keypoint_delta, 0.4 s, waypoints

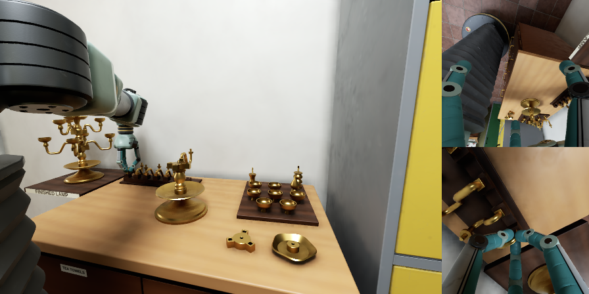R -399 240 854, -4 100 -4, -97 -5 -24, 5, tips 0 -12 146, 7 4 145, -10 6 147. L -635 46 475, 31 95 0, -46 15 87, 142, tips 0 82 147, 71 -41 147, -71 -41 147. Base. Camera 1198, 0 18 98, 100 2 0

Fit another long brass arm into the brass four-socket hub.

R522450474496500504509500496t500511495i492495495m514490492 L500500500 B500500500
